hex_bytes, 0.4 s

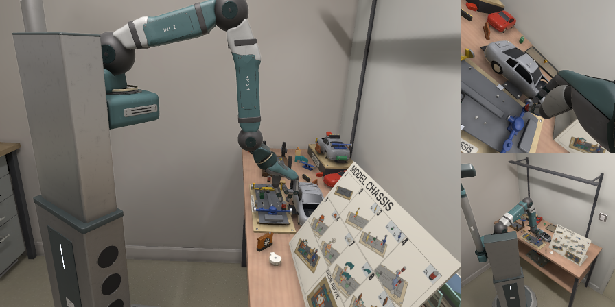R 190 458 920, 5 100 0, 100 -5 -2, 0, tips 15 37 125, 16 57 126, 7 44 74. Base. Camera 539, 1 32 95, 100 -3 0

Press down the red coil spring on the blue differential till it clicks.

8037EF84780A7FA806FFF8017F77F47FC7FD7F47F48007FE800800800
